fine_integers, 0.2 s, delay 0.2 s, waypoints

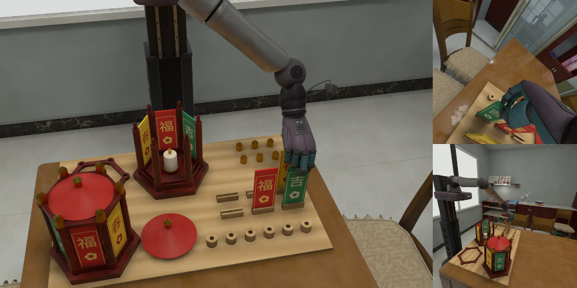R 644 258 952, 0 0 -100, 100 0 0, 0, tips 17 43 121, 22 58 124, 4 58 121, -10 40 66, -21 39 60. Base. Camera 1427 -115 1756, -74 15 -65, 19 98 0
64380,25816,95238,22249,22167,-19,0,1654,4260,12133,2158,5760,12359,401,5751,12121,-967,4034,6566,-2128,3887,5952,0,0,0

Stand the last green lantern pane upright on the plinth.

64375,25874,101316,22252,22161,-23,0,1757,4972,11847,2116,5340,12207,422,5338,11903,-974,4054,6527,-2202,3961,5878,-30,80,-2
